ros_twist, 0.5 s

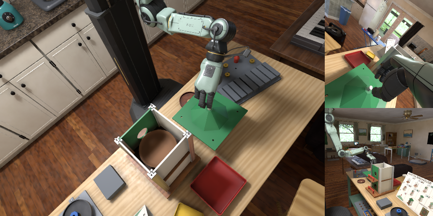R 569 -177 236, 1 -9 -100, 14 -99 9, 27, tips 19 33 149, 30 79 150, 8 79 150, -13 49 80. Base. Camera 770 -559 915, -43 31 -85, 78 60 -18

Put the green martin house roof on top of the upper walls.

twist: {linear: {x: 0.003, y: -0.001, z: -0.058}, angular: {x: 0.01, y: -0.01, z: 0.02}}
gripper: {position: 0.027}
thumb: {thumb_x: 0.000, thumb_y: 0.000, thumb_z: 0.000}
index: {index_x: 0.000, index_y: 0.000, index_z: 0.000}
middle: {middle_x: 0.000, middle_y: 0.000, middle_z: 0.000}
ring: {ring_x: 0.000, ring_y: 0.000, ring_z: 0.000}
cmd_vel: {linear: {x: 0.000, y: 0.000}, angular: {z: 0.000}}
